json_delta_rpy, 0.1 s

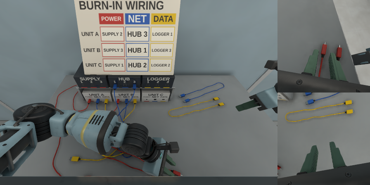R 410 -384 200, 29 10 -95, 34 -94 0, 28. L 244 -119 40, -24 -62 -75, -93 36 0, 25. Base. Head 0 48. Camera 165 0 546, 67 0 -74, 0 -100 0

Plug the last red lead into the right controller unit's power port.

{"left": {"position": {"x": -1.9, "y": -4.5, "z": -5.6}}}
